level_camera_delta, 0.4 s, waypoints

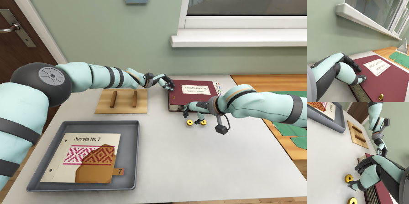R 159 412 259, 0 100 0, -73 0 69, 34, tips 13 16 104, 18 63 105, 3 63 105. L 96 390 421, 81 50 -31, -36 1 -93, 6, tips 15 -26 104, 14 -52 105, 6 -37 63. Base. Head -2 31. Camera 454, 1 76 64, 100 -1 0

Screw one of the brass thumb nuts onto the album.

R501503502500500500501t500500500i500500500m500500500 L501505500500500501501t495500500i498499500 B500500500
